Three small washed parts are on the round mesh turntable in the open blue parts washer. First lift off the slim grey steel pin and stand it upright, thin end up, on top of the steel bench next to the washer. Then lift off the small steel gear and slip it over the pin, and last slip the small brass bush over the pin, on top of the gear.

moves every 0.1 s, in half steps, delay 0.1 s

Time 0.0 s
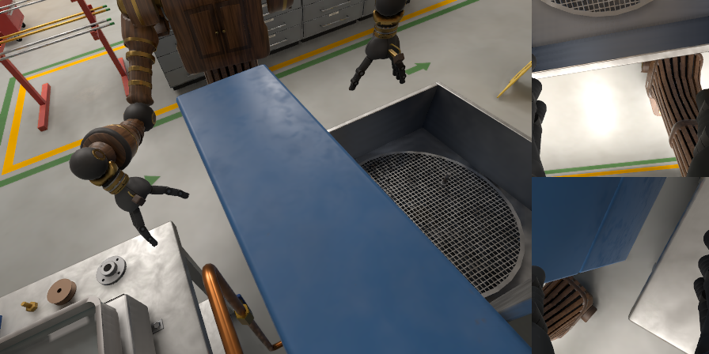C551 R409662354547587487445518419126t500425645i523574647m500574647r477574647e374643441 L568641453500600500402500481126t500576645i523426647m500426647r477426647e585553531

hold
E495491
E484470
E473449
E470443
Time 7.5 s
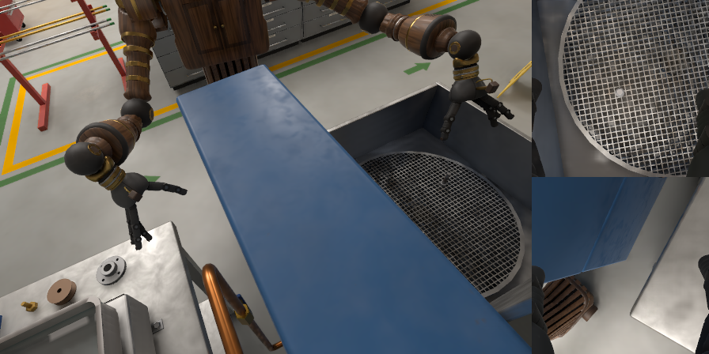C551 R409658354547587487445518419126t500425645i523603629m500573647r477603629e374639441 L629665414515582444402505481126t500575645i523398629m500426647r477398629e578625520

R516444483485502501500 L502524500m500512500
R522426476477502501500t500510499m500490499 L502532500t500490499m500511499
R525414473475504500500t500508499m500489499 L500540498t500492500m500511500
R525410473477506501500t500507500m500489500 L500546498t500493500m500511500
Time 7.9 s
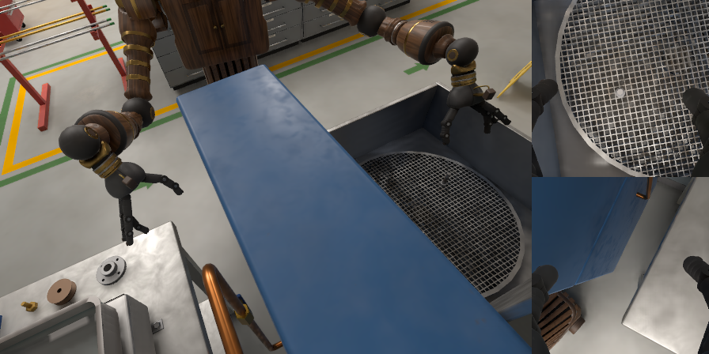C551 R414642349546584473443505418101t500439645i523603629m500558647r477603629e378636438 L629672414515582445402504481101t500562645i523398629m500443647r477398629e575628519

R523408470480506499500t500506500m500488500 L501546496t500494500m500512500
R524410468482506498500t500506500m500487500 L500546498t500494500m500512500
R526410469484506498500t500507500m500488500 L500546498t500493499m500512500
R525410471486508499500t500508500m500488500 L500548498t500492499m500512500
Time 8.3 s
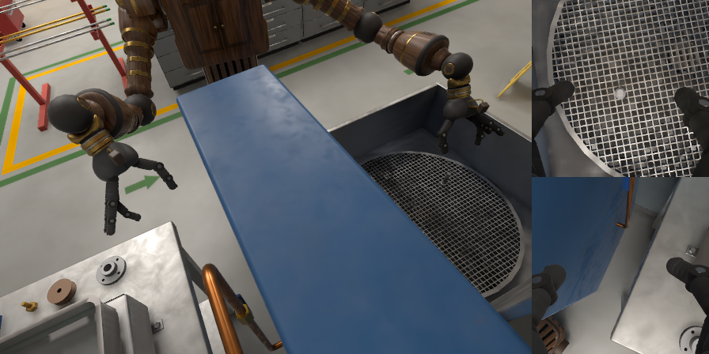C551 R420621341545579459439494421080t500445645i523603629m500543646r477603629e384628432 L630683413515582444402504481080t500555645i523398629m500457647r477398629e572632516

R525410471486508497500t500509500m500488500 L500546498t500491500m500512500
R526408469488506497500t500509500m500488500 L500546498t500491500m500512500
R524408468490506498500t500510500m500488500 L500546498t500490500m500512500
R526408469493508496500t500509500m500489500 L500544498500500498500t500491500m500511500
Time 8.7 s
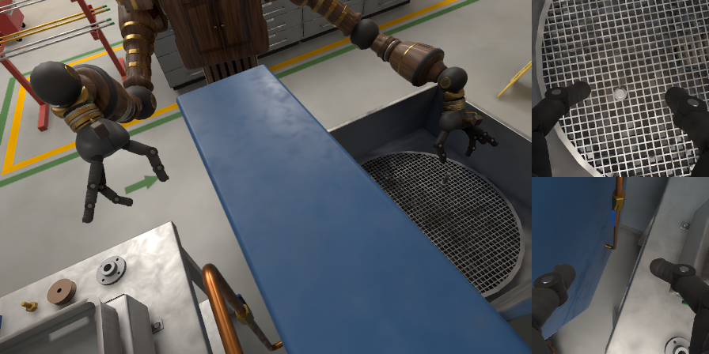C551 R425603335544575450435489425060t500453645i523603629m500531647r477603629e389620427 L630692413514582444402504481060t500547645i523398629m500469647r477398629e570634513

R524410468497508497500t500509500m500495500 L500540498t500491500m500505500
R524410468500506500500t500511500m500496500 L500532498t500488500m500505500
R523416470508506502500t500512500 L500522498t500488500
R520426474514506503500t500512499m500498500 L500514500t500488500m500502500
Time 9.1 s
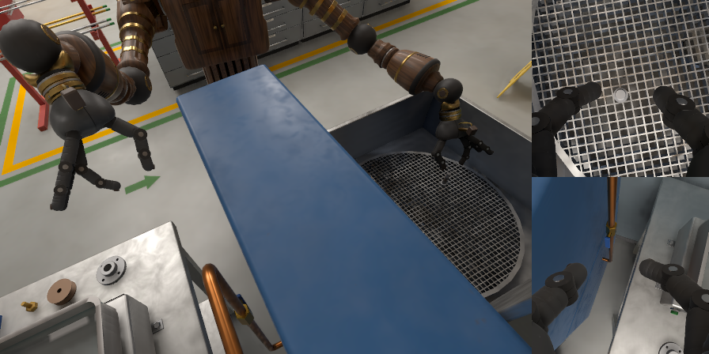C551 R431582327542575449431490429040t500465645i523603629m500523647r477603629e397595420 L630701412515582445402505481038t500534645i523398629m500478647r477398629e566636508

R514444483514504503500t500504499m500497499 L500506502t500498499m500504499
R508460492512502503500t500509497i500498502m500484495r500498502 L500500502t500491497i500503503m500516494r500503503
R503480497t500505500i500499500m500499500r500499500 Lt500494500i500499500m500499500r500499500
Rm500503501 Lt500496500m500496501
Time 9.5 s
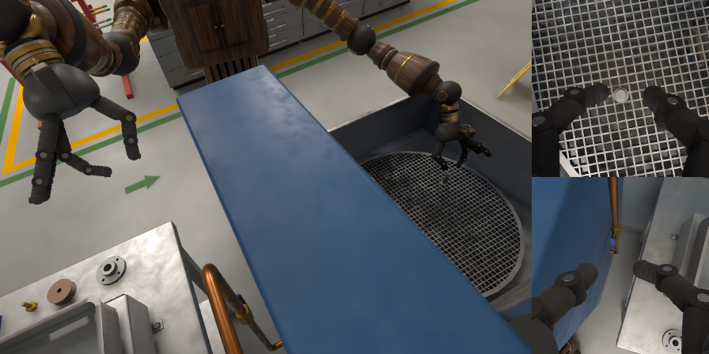C551 R433572324539580455430495429024t500473644i523602630m500515644r477602630e399578419 L630702412515582445402505481023t500527644i523398630m500486644r477398630e566637508

R500500500t500503501i500501499r500501499 Lt500500501i500499499m500493503r500499499
Ri500504496r500504496 Lt500499500m500496501
R500500500i500504496r500504496 L500502500t500498500m500501500
Ri500504496r500504496 L502514500i500499499m500504499r500499499
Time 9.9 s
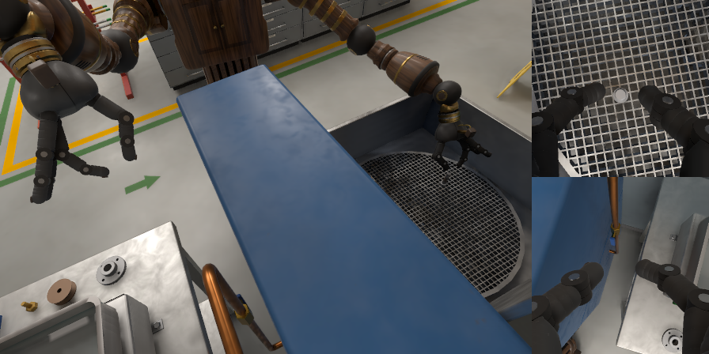C551 R433572324539580454430494429026t500477645i523600632m500521646r477600632e399576419 L630702412515582445402505481027t500524645i523399631m500479647r477399631e566637508

Ri500502498r500502498 L502526500500500502500t500491498i500501500m500515495r500501500
L502532498t500499500i500498498m500502500r500498498
L502534498t500491497i500499499m500511496r500499499
L500528500t500501501m500493503
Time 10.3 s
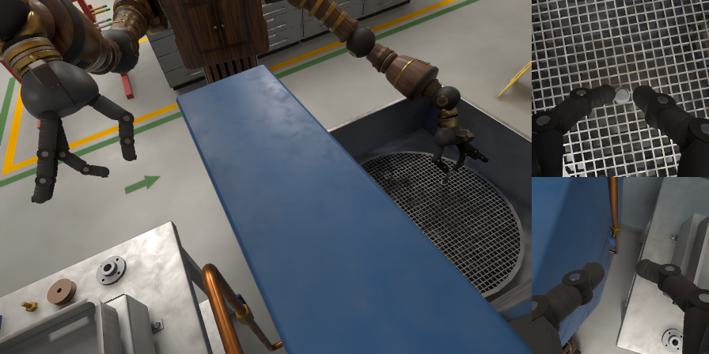C551 R433573324539580454430494429026t500477645i523599633m500521646r477599633e399577419 L631709412514582444402504481014t500519644i523401633m500488644r477401633e564636502

Ri500502498r500502498 L500520500i500496496r500496496
L500512502
Lm500496501
Ri500505495r500505495 Li500498498r500498498
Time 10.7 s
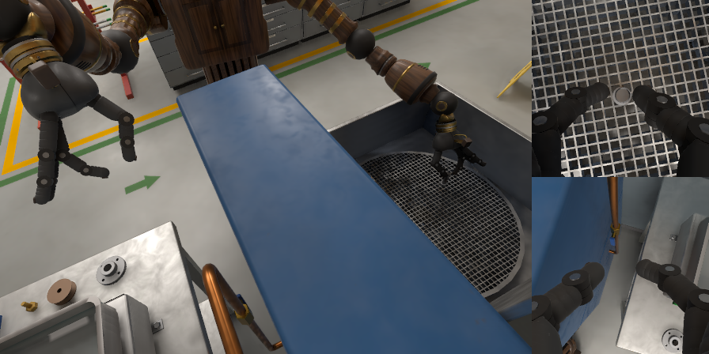C551 R433573324539580454430494429026t500477645i523597634m500521646r477597634e399577419 L631712412514582444402504481020t500520644i523401633m500482647r477401633e564636500

hold
Lt500497500i500496496m500504500r500496496
Lt500496500m500506500
Lt500496500
L500498500t500496500m500506499
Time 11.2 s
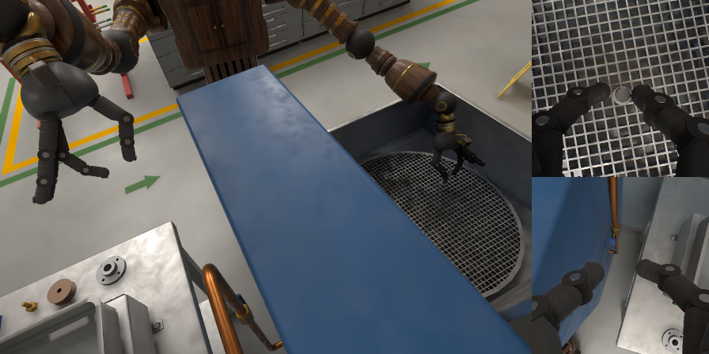C551 R433573324539580454430494429026t500477645i523598633m500521646r477598633e399577419 L631712412514582444402504481015t500518645i523403634m500485647r477403634e564636500

Lt500496500m500506499
Lt500496500m500505500
Lt500499500m500503499
Lt500496498i500497497m500508496r500497497
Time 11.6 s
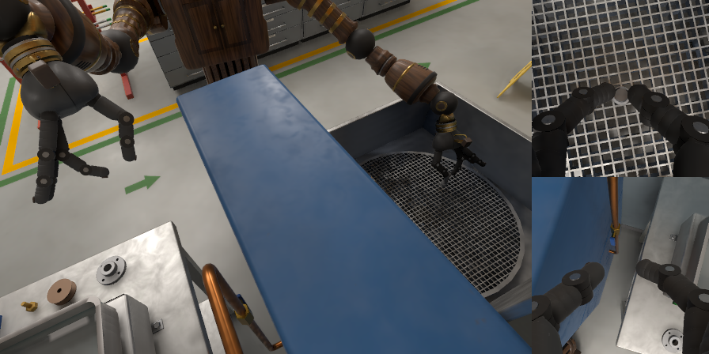C551 R433573324539580454430494429026t500477645i523598633m500521646r477598633e399577419 L631712412515582444402504481010t500515645i523402634m500488647r477402634e564636500

Lt500492496i500501501m500513493r500501501
Li500504503m500513494r500504503
Lt500491497i500505504m500513495r500505504
L500486500i500505504r500505504
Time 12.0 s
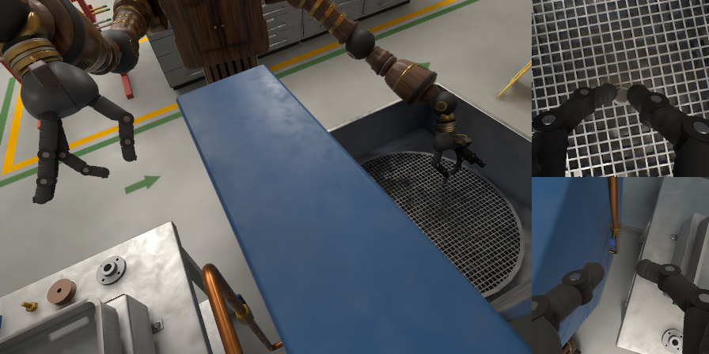C551 R433573324539580454430494429026t500477645i523598633m500521646r477598633e399577419 L631712412514582445402504481007t500515644i523406637m500490646r477406637e564636500

L500474500i500505503r500505503
L500470502i500503502r500503502
L500474502i500503502m500513494r500503502
L500482500i500504503r500504503
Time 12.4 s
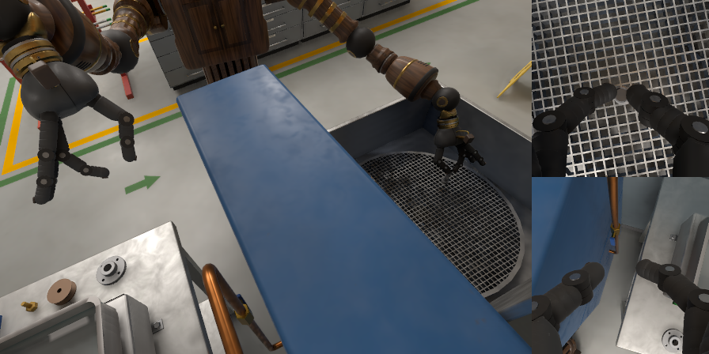C551 R433573324539580454430494429026t500477645i523598633m500521646r477598633e399577419 L631707412515582445402505481007t500514645i523411640m500489647r477411640e565636503

hold
Li500501500r500501500
Li500498499r500498499
hold
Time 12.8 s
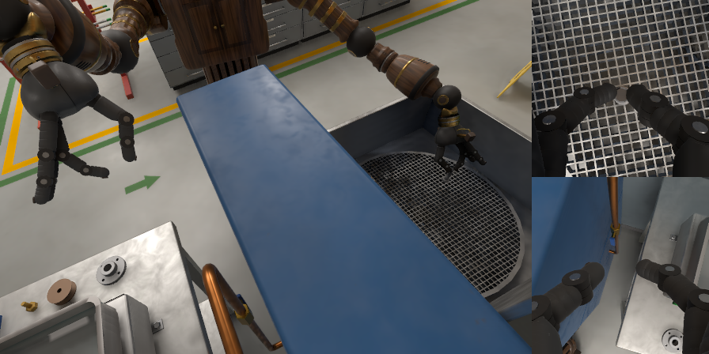C551 R433573324539580454430494429026t500477645i523598633m500521646r477598633e399577419 L631706412515582445402504481007t500514645i523415642m500489646r477415642e565636504

hold
L500498502
L499496504
hold
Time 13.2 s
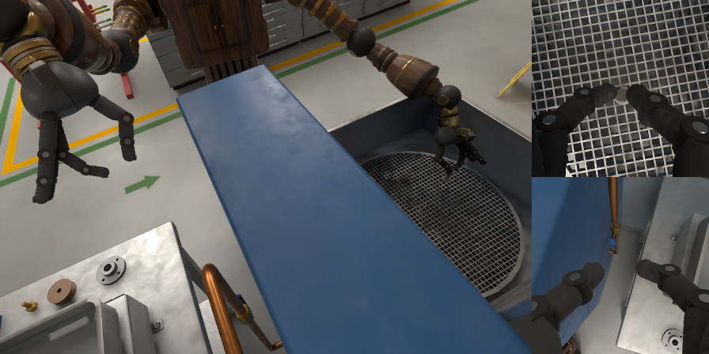C551 R433573324539580454430494429026t500477645i523598633m500521646r477598633e399577419 L631706412515582445402504481007t500514645i523413641m500489646r477413641e565636504

hold
hold
L498508498
L498520498
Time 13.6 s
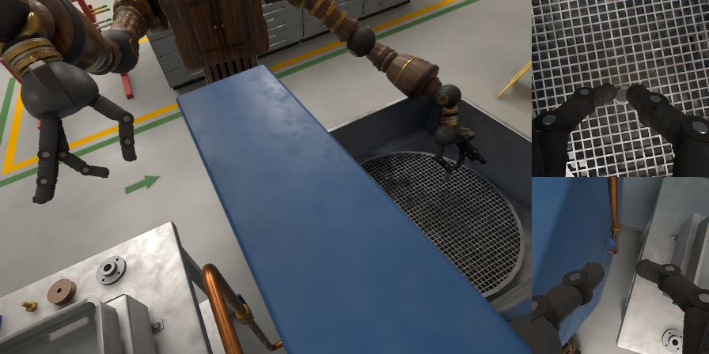C551 R433573324539580454430494429026t500477645i523598633m500521646r477598633e399577419 L631706412515582445402505481007t500514645i523413641m500489646r477413641e565636505

L498522500
L498520500
L498516500
L500512500t500494498m500510496
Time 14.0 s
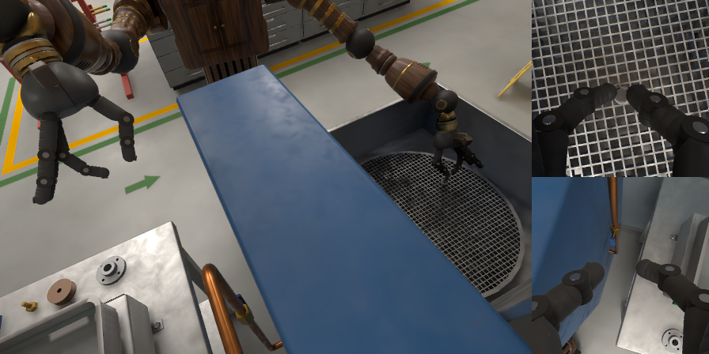C551 R433573324539580454430494429026t500477645i523598633m500521646r477598633e399577419 L630711411514582444402504481007t500514645i523413641m500489646r477413641e564636501

L500506502t500498499i500499500m500503499r500499500
Lt500501500m500499500
Lt500502500m500498500
Lt500503500m500497500
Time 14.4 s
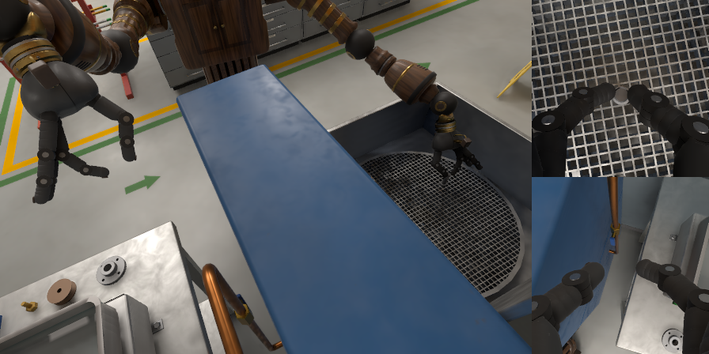C551 R433573324539580454430494429026t500477645i523598633m500521646r477598633e399577419 L630712412514582444402504481010t500515645i523413641m500488647r477413641e564636500

Lt500504500m500496500
Lt500505500i500493495m500494500r500493495
Lt500503500i500489492r500489492
Li500489492r500489492
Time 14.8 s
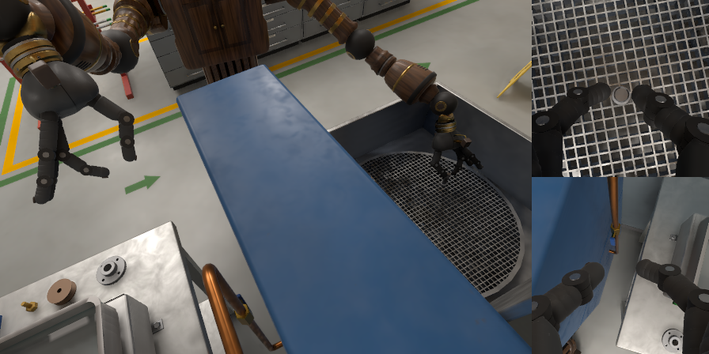C551 R433573324539580454430494429026t500477645i523598633m500521646r477598633e399577419 L630712412514582444402504481019t500520645i523409639m500483647r477409639e564636501

Li500491493r500491493
hold
L500504500i500497497r500497497
L500510502
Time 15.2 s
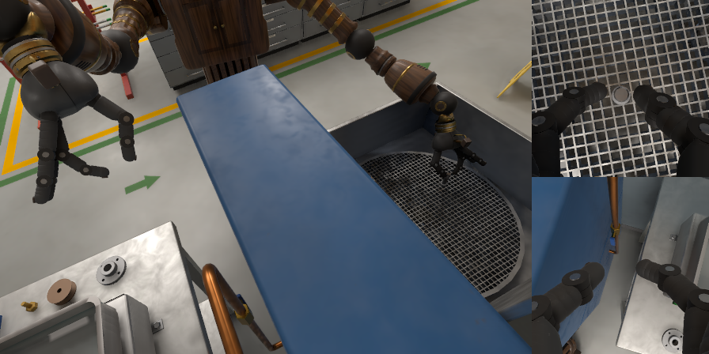C551 R433573324539580454430494429026t500477645i523598633m500521646r477598633e399577419 L630712412515582445402504481022t500520645i523399631m500481647r477399631e564636501

L500512502
L500510502i500496497r500496497
L498506502i500497498r500497498
Li500497497r500497497
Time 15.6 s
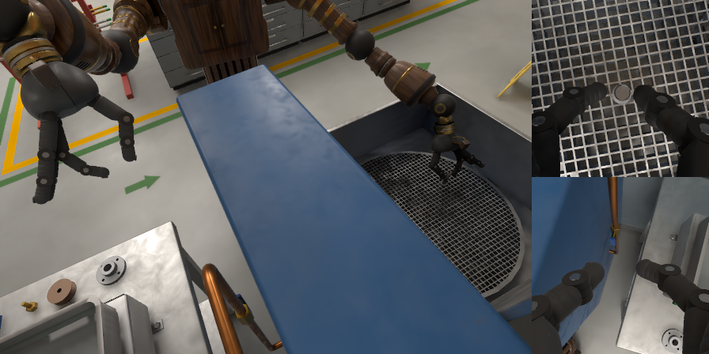C551 R433573324539580454430494429026t500477645i523598633m500521646r477598633e399577419 L630715412514582445402504481022t500520645i523399631m500481647r477399631e563636499

hold
hold
Lt500495500m500506500
L500500500
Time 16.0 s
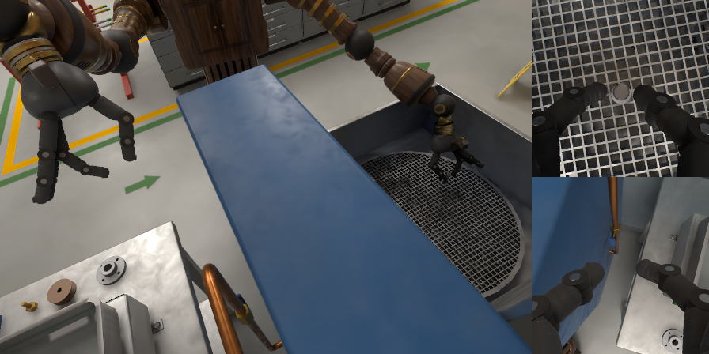C551 R433573324539580454430494429026t500477645i523598633m500521646r477598633e399577419 L630715412515582444402504481022t500520645i523400632m500481647r477400632e563636499

Lt500495500m500506500
Lt500495500m500506500
Lt500495500m500506500
Lt500499500m500502499
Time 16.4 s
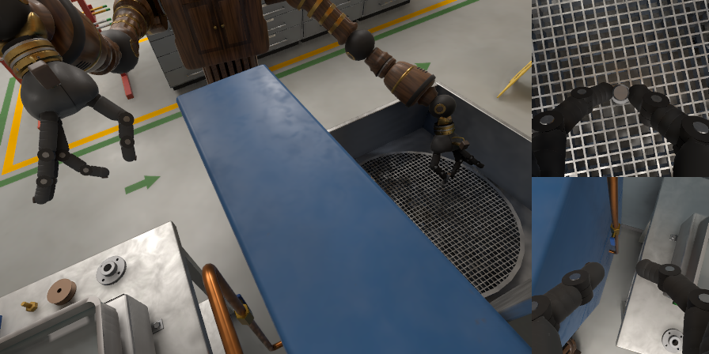C551 R433573324539580454430494429026t500477645i523598633m500521646r477598633e399577419 L630715412515582444402504481010t500515645i523400632m500487647r477400632e563636499

Lt500497498i500498498m500507496r500498498
Lt500493497i500501501m500512494r500501501
Lt500491496i500504504m500515494r500504504
Li500506505m500513494r500506505
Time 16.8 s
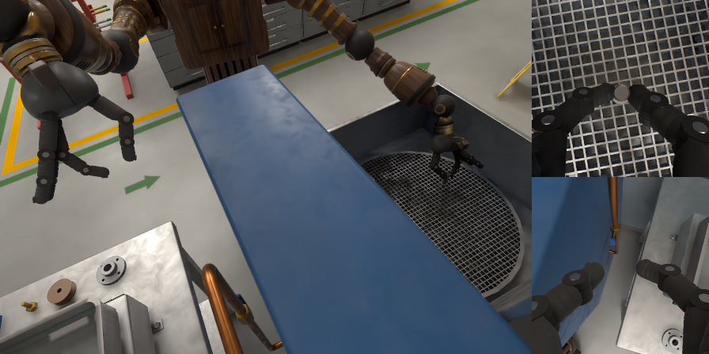C551 R433573324539580454430494429026t500477645i523598633m500521646r477598633e399577419 L630715412515582445402504481008t500514645i523402634m500489646r477402634e563636499

L500492500i500507505r500507505
L500478502i500506504m500513494r500506504
L500470502i500505503r500505503
L500470502i500505503r500505503
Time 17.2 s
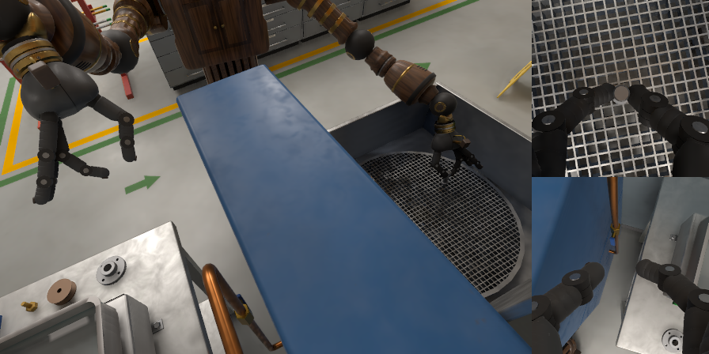C551 R433573324539580454430494429026t500477645i523598633m500521646r477598633e399577419 L630712412515582445402504481007t500514645i523410639m500489646r477410639e564637502

L500478500i500506503r500506503
L500490500i500506503r500506503
Li500505503r500505503
Li500506503r500506503
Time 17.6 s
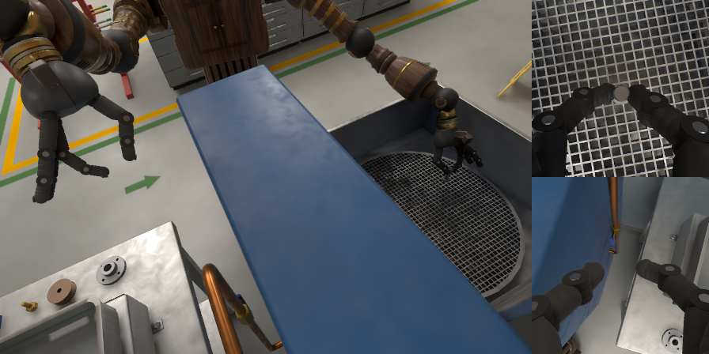C551 R433573324539580454430494429026t500477645i523598633m500521646r477598633e399577419 L630709412515582445402505481007t500514645i523416642m500489646r477416642e564637504

hold
L500488502500502500500
L500470502500504500500
L494444499498506500500
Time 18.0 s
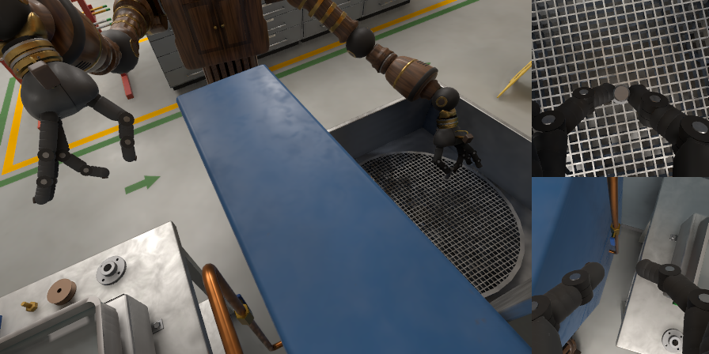C551 R433573324539580454430494429026t500477645i523598633m500521646r477598633e399577419 L630707412514582444402504482007t500514645i523421645m500489646r477421645e565637504

L487420493498508502500
L474408488498510502500
L457406482498512500500
L446410475498512500500
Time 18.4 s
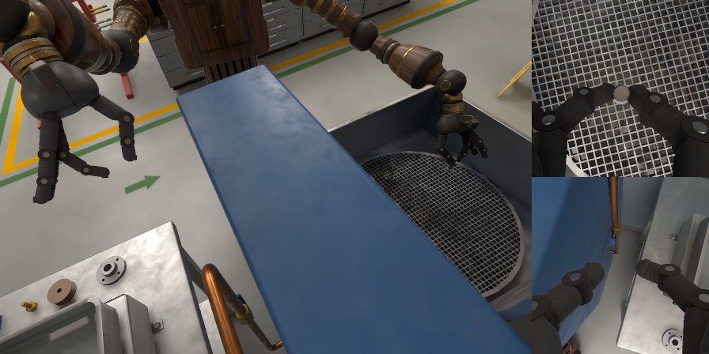C551 R433573324539580454430494429026t500477645i523598633m500521646r477598633e399577419 L626690410510581442401504488007t500514645i523421645m500489646r477421645e569635511

L441414472498512502500
L437418469498512502500
L435418469496512501500
L437416471496512501500
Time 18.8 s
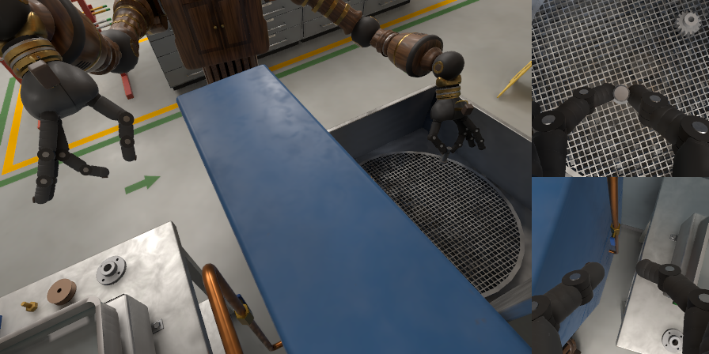C551 R433573324539580454430494429026t500477645i523598633m500521646r477598633e399577419 L612671403505580440400504497007t500514645i523421645m500489646r477421645e571633515

L437416471498510502500
L437418469498510502500
L437418469498512502500
L435418469498512502500
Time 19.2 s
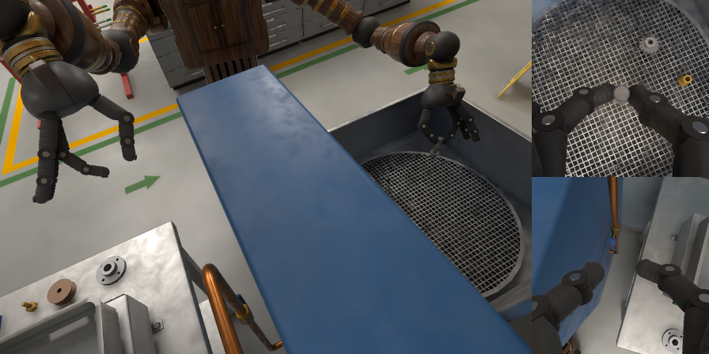C551 R433572324539580454430494429026t500477645i523598633m500521646r477598633e399577419 L598652397500579438400504505007t500514645i523421645m500489646r477421645e571632511

L435418471498512500500
L437418471498512500500
L437418471498510502500
L435416469496510501500
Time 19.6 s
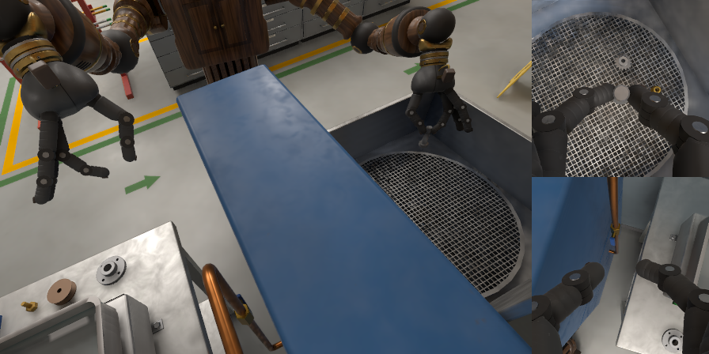C551 R433573324539580454430494429026t500477645i523598633m500521646r477598633e399577419 L583634390494578437401504514007t500514645i523421645m500489646r477421645e568631500

L437418469496512501500
L437418471498512502500
L437418471498512500500
L437416469498512500500
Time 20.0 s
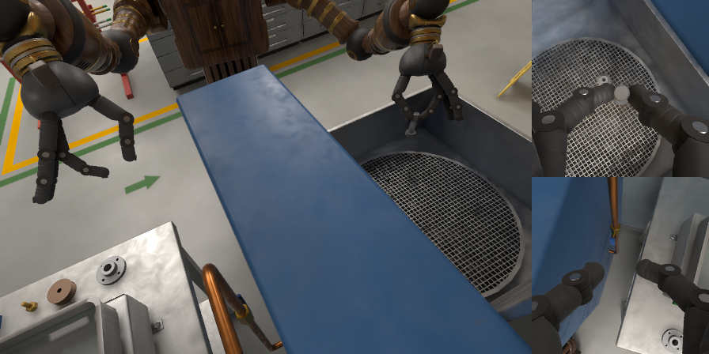C551 R433573324539580454430494429026t500477645i523598633m500521646r477598633e399577419 L567613382488576436403504523007t500514645i523421645m500489646r477421645e559627481

L435418469498510502500
L435418471498510502500
L437418471498510500500
L437418471496510499500
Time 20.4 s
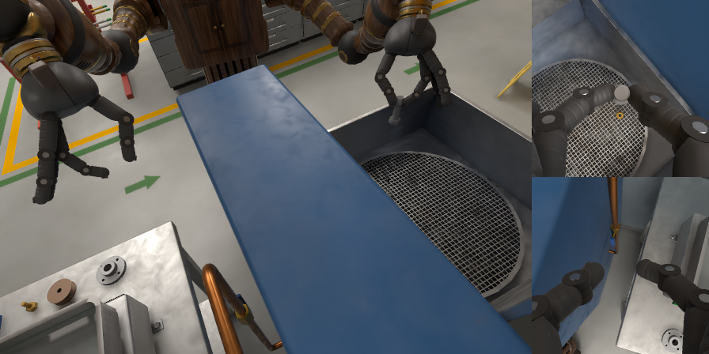C551 R433573324539580454430494429026t500477645i523598633m500521646r477598633e399577419 L555597376483575436405504530007t500514645i523421645m500489646r477421645e552620469

L435418471496512499500
L429424467498512500500
L424432464498512502500
L416444462498514500500
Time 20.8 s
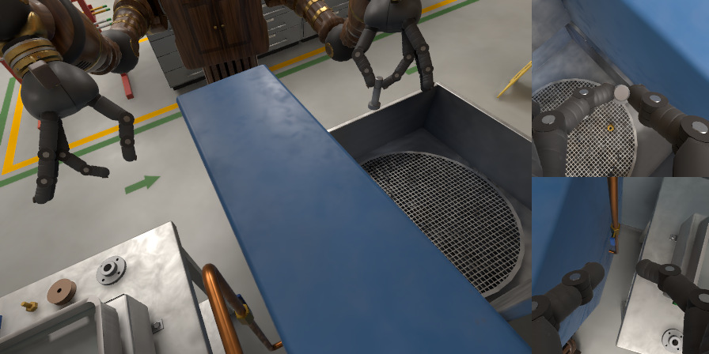C551 R433573324539580454430494429026t500477645i523598633m500521646r477598633e399577419 L537579367476574437408505539007t500514645i523421645m500489646r477421645e537605452

L413456460501520496500
L407472456505526497500
L406484454505528497500
L404494453505526495500
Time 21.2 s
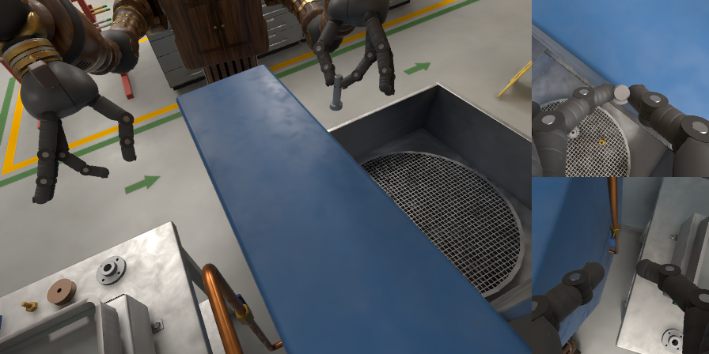C551 R433573324539580454430494429026t500477645i523598633m500521646r477598633e399577419 L519572359468576443416505554007t500514645i523421645m500489646r477421645e526596446

L404500453505526495500t500491496i500501500m500512495r500501500
L407502456505526495500
L415502460505522497500
L424504464505520497500
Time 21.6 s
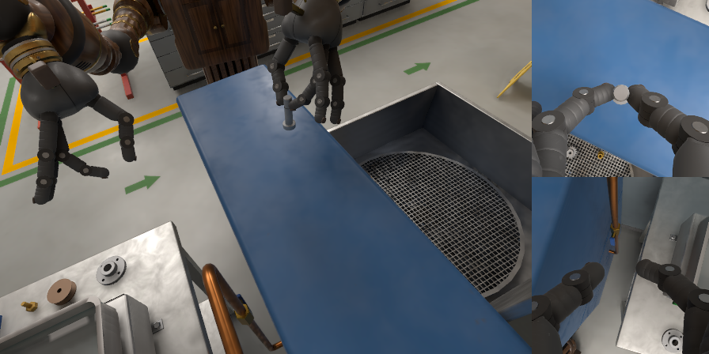C551 R433573324539580454430494429026t500477645i523598633m500521646r477598633e399577419 L496573348460580456430505571007t500514644i523422645m500489646r477422645e511579441

L439522472503516497500
L455538480500512498500
L478542487500506500500
L495536495
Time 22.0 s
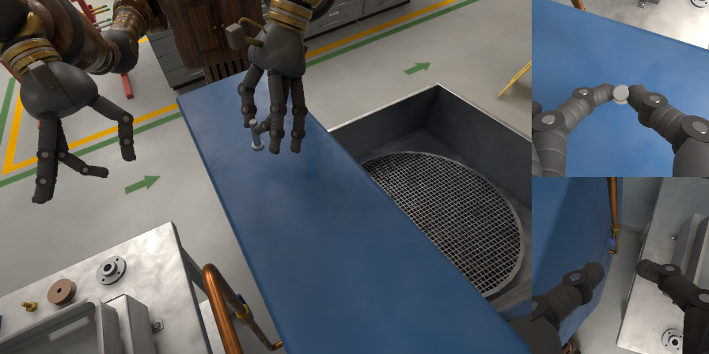C551 R433573324539580454430494429026t500477645i523598633m500521646r477598633e399577419 L485579343458582461437504578007t500514644i523422645m500489646r477422645e506572441

L502530500
L502520502
L502508502
hold
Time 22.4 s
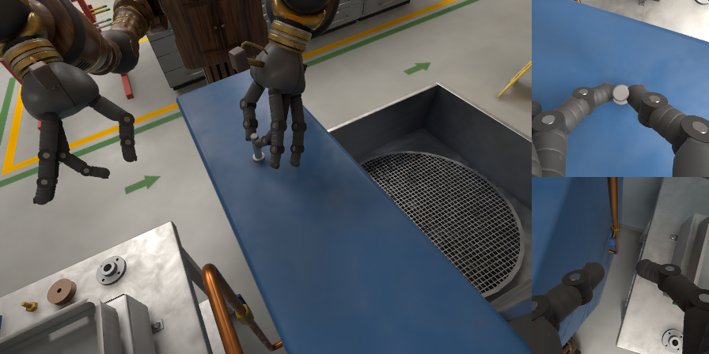C551 R433573324539580454430494429026t500477645i523598633m500521646r477598633e399577419 L485585342457582461437504578007t500514644i523422645m500489646r477422645e505578440

hold
hold
hold
hold
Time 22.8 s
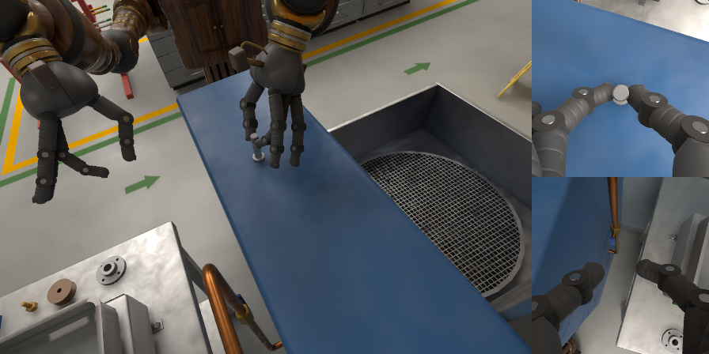C551 R433573324539580454430494429026t500477645i523598633m500521646r477598633e399577419 L485585343458582461437504578007t500514644i523422645m500489646r477422645e505579440

hold
L502500500
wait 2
Lt500492497
Lt500496499m500506498
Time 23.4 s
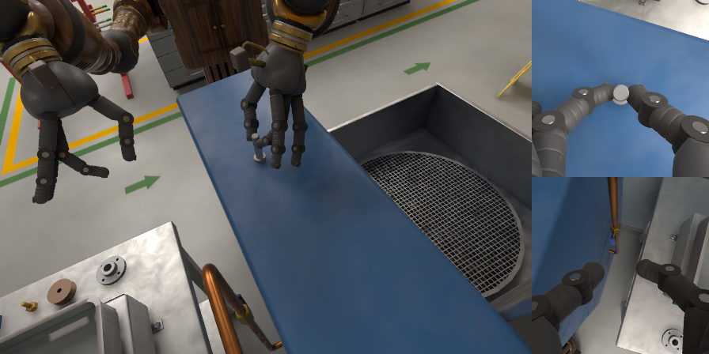C551 R433573324539580454430494429026t500477645i523598633m500521646r477598633e399577419 L485585342458582461437504578007t500514644i523422645m500489646r477422645e506579440

Lt500501500m500499500
Lt500502500m500498500
Lt500503500m500497500
Lt500504500m500497500
Lt500506500i500492496m500494500r500492496
Lt500504500i500486492r500486492
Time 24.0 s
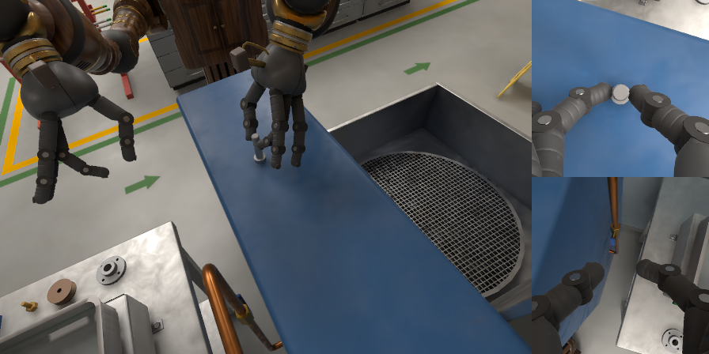C551 R433573324539580454430494429026t500477645i523598633m500521646r477598633e399577419 L486585342458582461437504578014t500517645i523422645m500485647r477422645e506579440

Li500486492r500486492
Li500487492r500487492
Lt500501500i500490493r500490493
L503488505500498500500i500492494r500492494
